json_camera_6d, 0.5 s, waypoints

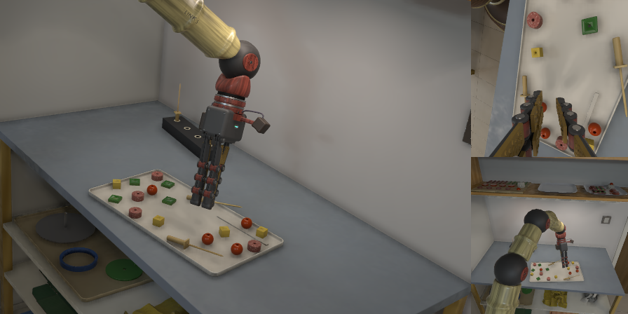R -57 80 1347, -24 97 6, 41 4 91, 21. Base. Camera 691, 12 -91 -40
{"arm": {"position": [-0.057, 0.080, 1.347], "rotation": [-0.879, -0.241, 0.411, 0.413, 0.044, 0.910], "gripper": 0.021}, "base": [0.000, 0.000, 0.000]}

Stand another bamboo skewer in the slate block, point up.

{"arm": {"position": [-0.041, 0.134, 1.251], "rotation": [-0.827, -0.439, 0.351, 0.502, -0.295, 0.813], "gripper": 0.021}, "base": [0.000, 0.000, 0.000]}
